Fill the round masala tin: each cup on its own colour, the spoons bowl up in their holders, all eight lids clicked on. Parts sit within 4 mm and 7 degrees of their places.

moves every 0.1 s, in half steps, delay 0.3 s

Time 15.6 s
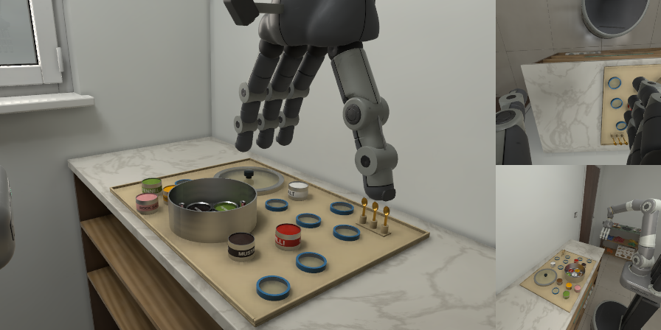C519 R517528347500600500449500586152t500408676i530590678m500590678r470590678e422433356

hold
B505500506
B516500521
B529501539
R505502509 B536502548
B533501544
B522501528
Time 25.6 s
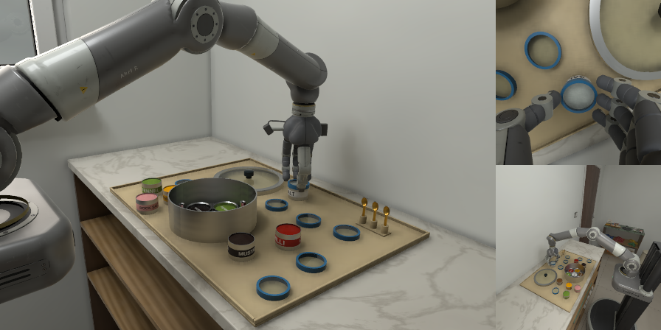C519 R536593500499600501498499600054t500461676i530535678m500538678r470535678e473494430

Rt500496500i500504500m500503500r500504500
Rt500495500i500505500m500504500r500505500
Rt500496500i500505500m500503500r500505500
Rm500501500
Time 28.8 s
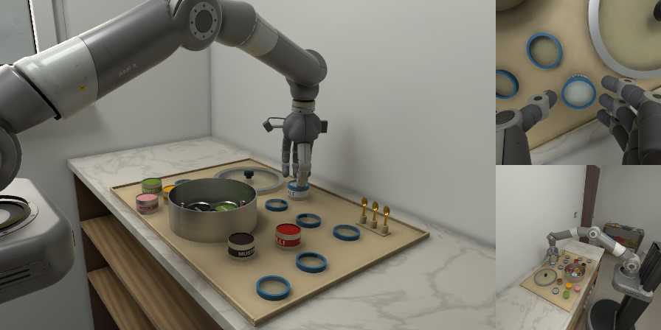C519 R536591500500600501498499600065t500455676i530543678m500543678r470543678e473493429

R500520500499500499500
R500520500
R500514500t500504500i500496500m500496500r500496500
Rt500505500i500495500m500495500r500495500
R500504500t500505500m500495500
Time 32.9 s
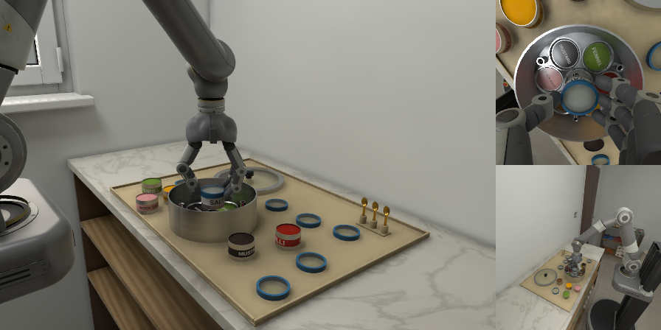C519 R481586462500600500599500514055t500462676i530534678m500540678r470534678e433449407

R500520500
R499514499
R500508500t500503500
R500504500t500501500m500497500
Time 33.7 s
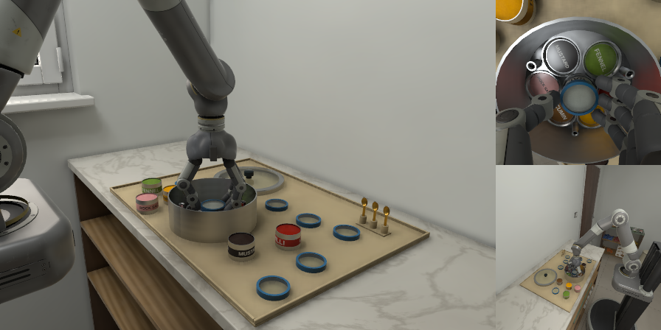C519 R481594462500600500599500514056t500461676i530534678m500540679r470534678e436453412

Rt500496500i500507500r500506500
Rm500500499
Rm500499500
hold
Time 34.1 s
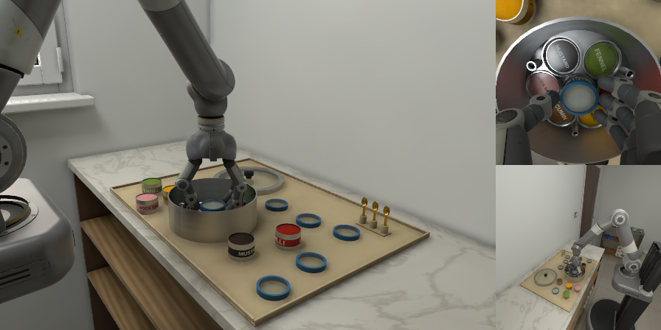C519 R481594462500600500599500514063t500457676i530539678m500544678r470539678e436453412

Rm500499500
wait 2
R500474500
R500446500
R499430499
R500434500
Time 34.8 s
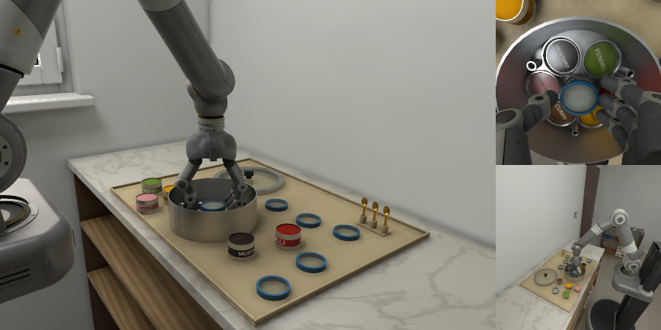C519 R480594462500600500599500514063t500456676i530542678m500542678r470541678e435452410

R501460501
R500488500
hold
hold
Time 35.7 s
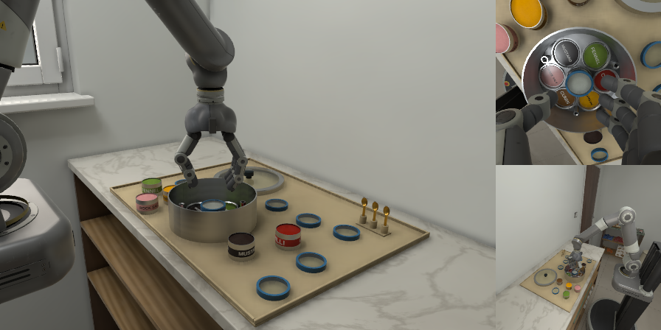C519 R480579462500600500599500514063t500456676i530542678m500542678r470542678e430448404

Rm500527496r500540484
Ri500515497m500515497r500521487
Rt500494497r500514489
hold
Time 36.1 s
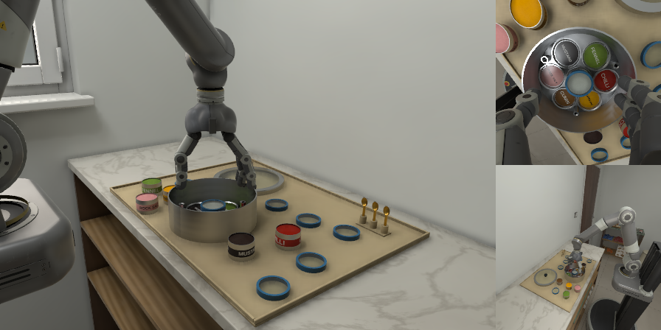C519 R480579462500600500599500514129t500423680i530575681m500575681r470598674e430448404

R503500500t500502499i500497500m500496500
R514500498501506499500t500511500i500489500m500488500
R527500494500510497500t500512500
R537502491500514500500t500510500i500491499m500490499
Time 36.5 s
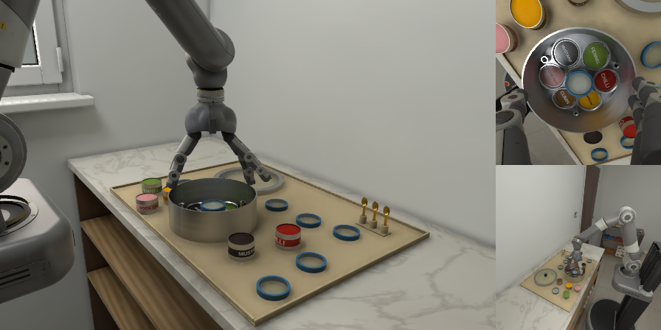C519 R481579462500600500599500514152t500409676i530590679m500590678r470623658e430448404

R546502491500520500500t500507499i500491499m500490499
R553502490500524500500t500506499i500490499m500489499
R554500489500528500500t500506500i500489500m500488500
R554500489500530500500t500507500i500488500m500487500
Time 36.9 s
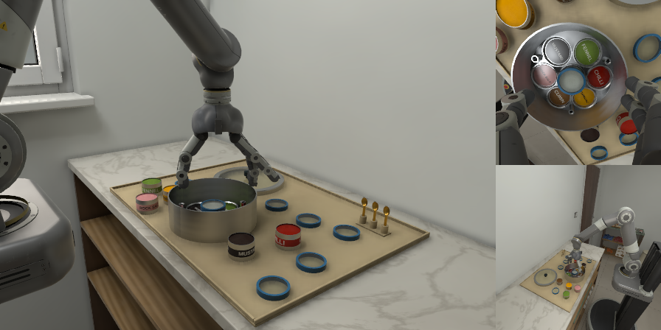C519 R487580461501600500600499505131t500422676i530576679m500576678r470624657e433449406

R554502489500530500500t500508500i500488500m500487500
R552502488500530500500t500508500i500488500m500488500
R550502490500530500500t500509500i500488500m500488500
R549502491500530497500t500509500i500488500m500495500
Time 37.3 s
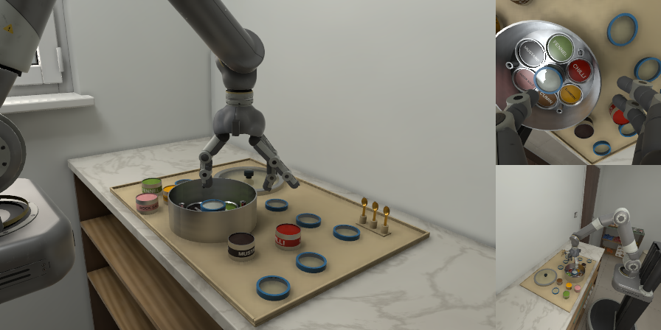C519 R499580459500600500599500483108t500429676i530562678m500560678r470624657e439452409

R547502490500530497500t500510500i500495500m500495500
R546500491500530500500t500511500i500495500m500496500
R546500491500530500500t500511500
R546502491500530500500t500510500
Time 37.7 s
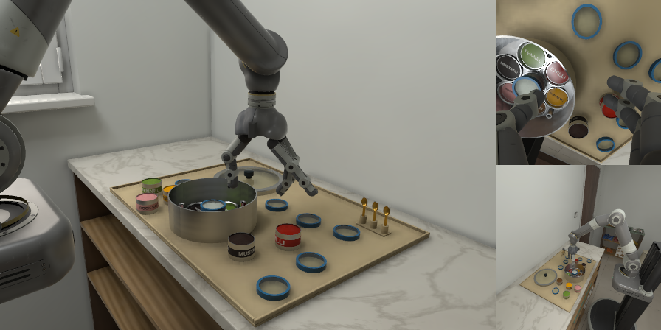C519 R509580457500600500593500463089t500437676i530549678m500549678r470624657e442455411

R543500491501530499500t500501500i500498500m500497500
R544500489501530499500t500503500i500496500m500495500r500495504
R546500491500532500500t500501500i500499500m500499500r500500499
R546504491499532499500t500505500i500498500m500499500r500499501
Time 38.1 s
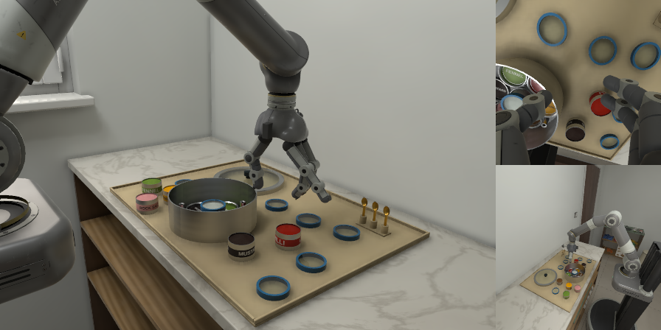C519 R520581455500600500581500442073t500449676i530545678m500545678r470624657e447458414

R546504491499530499500t500503500i500502500m500502500r500503497
R547502490500530500500
R547504490501530499500
R549508491501530499500
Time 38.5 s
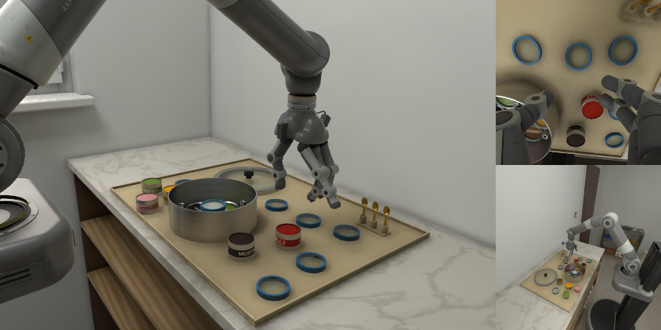C519 R531581453500600499563499422068t500452676i530543678m500543678r470623658e453464417

R549508491500530500500
R550512490500530500500
R550518490501530499500
R546526491501528499500
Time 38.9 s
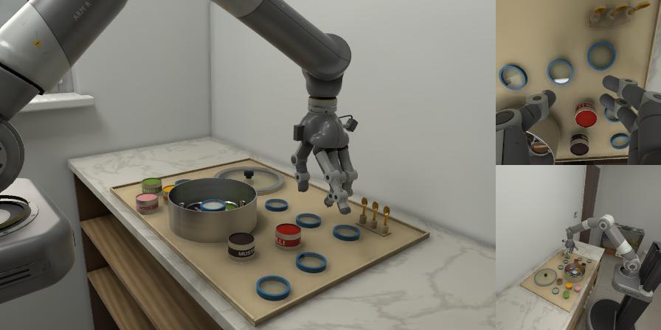C519 R542582451500600500542500409068t500453676i530544678m500544678r470624657e460470420

R543530491499524499500
R534534493499520499500
R523536495501514499500
R513534496501508499500
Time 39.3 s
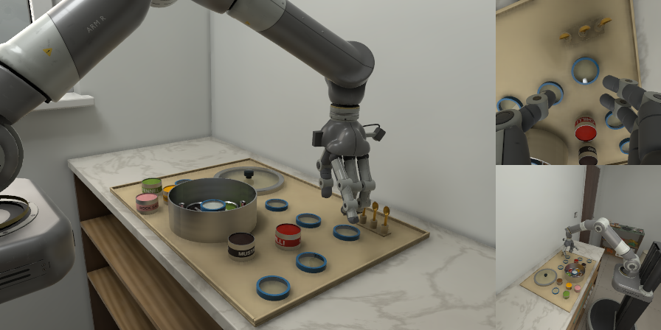C519 R553587448500600500521500402068t500453676i530544678m500544678r470624657e467479422

R506526497500506500500
R501514499
R500504500
hold
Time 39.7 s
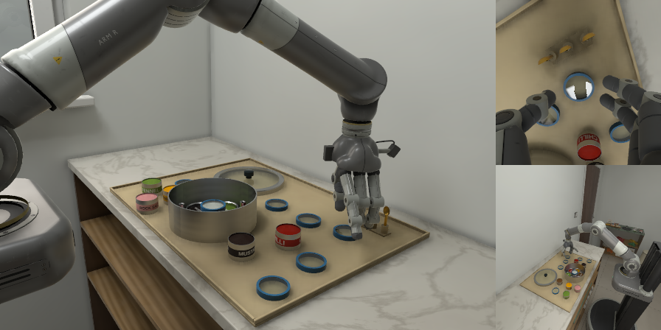C519 R557594448500600500512500401068t500453676i530544678m500544678r470624657e471483423

hold
R500510500
R500522500
R500526500
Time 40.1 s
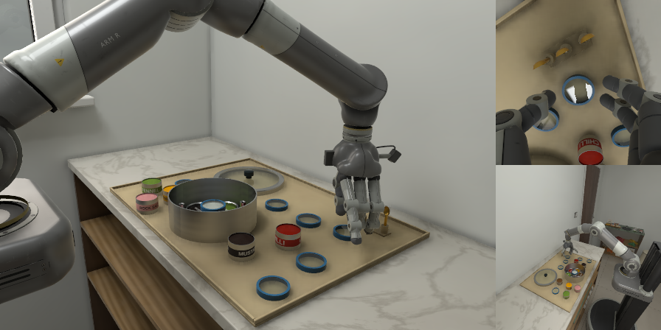C519 R557596448500600499510499401068t500453676i530544678m500544678r470624657e471485423

R500522500t500504500i500496500m500496500
R499516499t500505500i500495500m500495500
R500510500t500505500i500495500m500495500
Rt500505500i500495500m500495500e503498494
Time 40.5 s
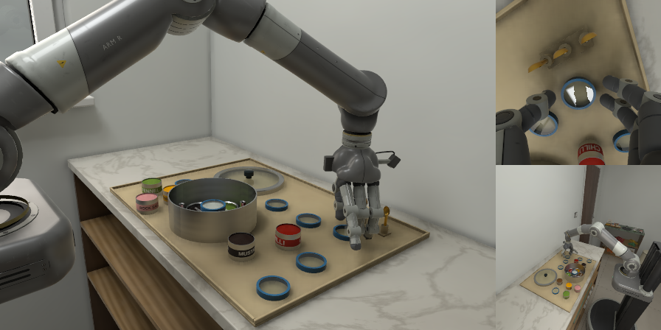C519 R557599448500600499510499401068t500453676i530544678m500544678r470624657e472486424

R500502500t500505500i500495500m500495500
Rt500502500i500499500m500499500
Rt500504499i500498500m500498500r500499501
R499498499t500505499r500497503
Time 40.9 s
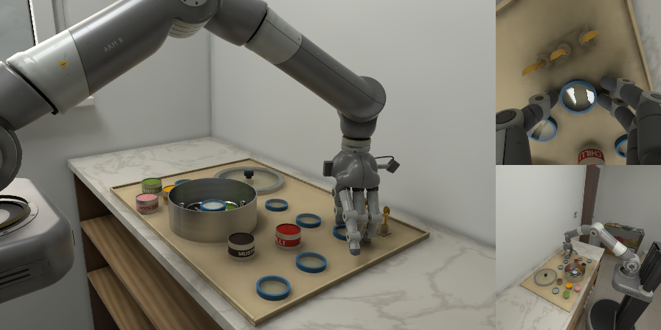C519 R557602448500600500510500401058t500457676i530539678m500538678r470624657e473487424

R494476497500502500500t500505499i500497499m500497499r500495505
R482450495500508500500i500497499m500496499r500493506
R446442482500520500500m500495499r500492506
R411450467500532500500r500492506
R392468461500542500500r500492505
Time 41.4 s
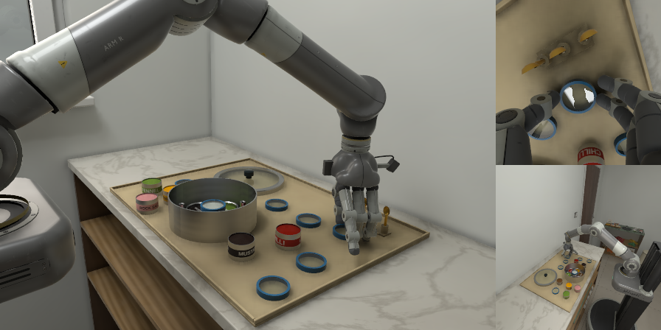C519 R557598447500600500509500400055t500460676i530536678m500538678r470621660e470483423

R383484457499546501500t500504499r500492505
R382492456499548501500r500493504
R382494456499550501500
R379496456499548501500
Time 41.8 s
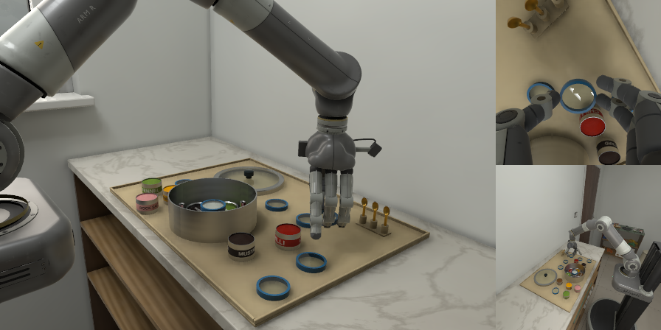C519 R540589441501600500487501401055t500460676i530535677m500538678r470612666e457469421

R385498459499542501500
R406508464498532504500
R432518472498520504500
R467514487499510501500
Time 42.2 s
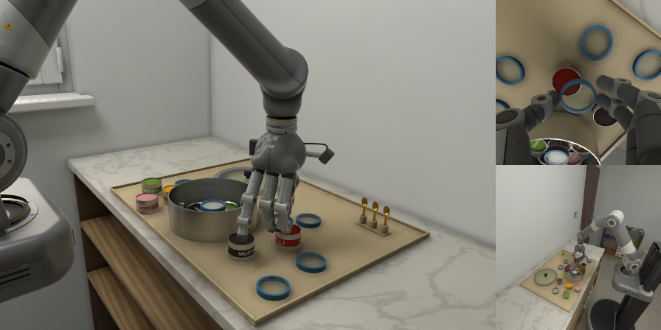C519 R510588430501600500448501414054t500460676i530535677m500538678r470606670e435452413

R489504497
hold
hold
R501506499499500501500
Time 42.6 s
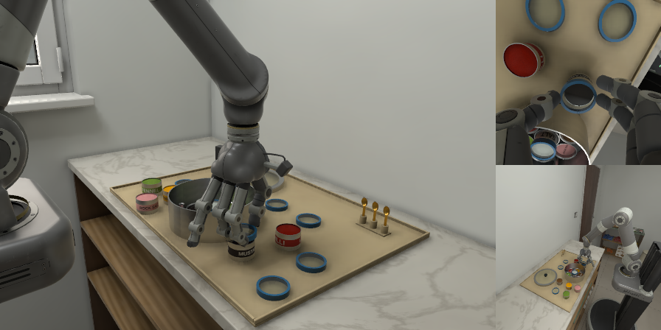C519 R498590425501600500437501422054t500460676i530535677m500538678r470606670e430450411

R503512497
R501514499
R500512500
R500508500
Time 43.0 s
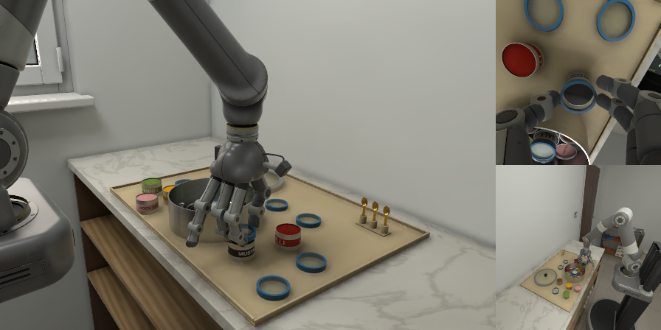C519 R498591425500600499437499422054t500460676i530535677m500538678r470606670e431451412

R500506500t500502500m500496499
R500504500t500501500m500499500
Rt500499500i500501500m500501500
Rt500498500i500503500m500502500
